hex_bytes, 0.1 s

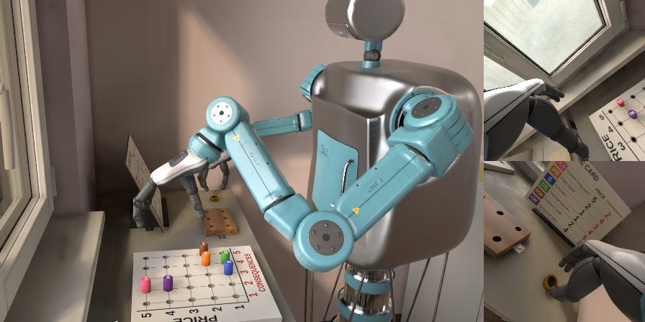R -74 586 1536, 1 100 -1, -98 0 -19, 42, tips 15 18 124, 24 75 125, 6 75 125. L -122 380 829, 0 100 0, 96 0 28, 96, tips 15 12 123, 21 -106 124, 4 -106 125. Base. Camera 639, 1 30 95, 100 -4 0

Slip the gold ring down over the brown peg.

7FE800845800800800911800800800800800800800800800800800800800800800000800800800800800800800800800800800800
